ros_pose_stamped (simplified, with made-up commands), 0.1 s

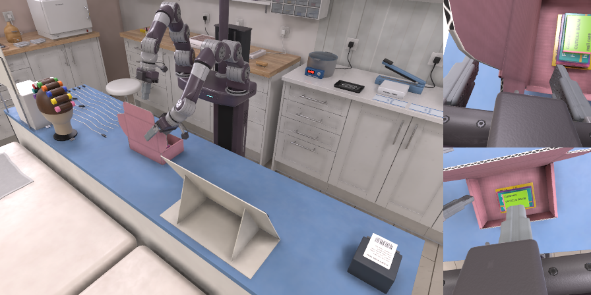R 519 -6 291, 29 1 -96, 4 -100 1, 0. L 581 114 161, 25 -63 -73, -95 -4 -30, 89. Base. Camera 1285 1012 860, -66 -50 -57, -61 79 2
right_pose: {position: {x: 0.5187, y: -0.0059, z: 0.2915}, orientation: {x: -0.989, y: -0.022, z: -0.147, w: 0.000}}
right_gripper: {position: 0.0000}
left_pose: {position: {x: 0.5811, y: 0.1145, z: 0.1615}, orientation: {x: 0.635, y: -0.680, z: 0.341, w: 0.132}}
left_gripper: {position: 0.0894}
base: {forward: 0.0000, left: 0.0000, turn_left: 0.000}

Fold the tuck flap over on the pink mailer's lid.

right_pose: {position: {x: 0.5203, y: -0.0063, z: 0.2912}, orientation: {x: -0.989, y: -0.022, z: -0.143, w: 0.000}}
left_pose: {position: {x: 0.5702, y: 0.1130, z: 0.1594}, orientation: {x: 0.635, y: -0.680, z: 0.341, w: 0.132}}
left_gripper: {position: 0.0527}
base: {forward: 0.0000, left: -0.0001, turn_left: 0.000}
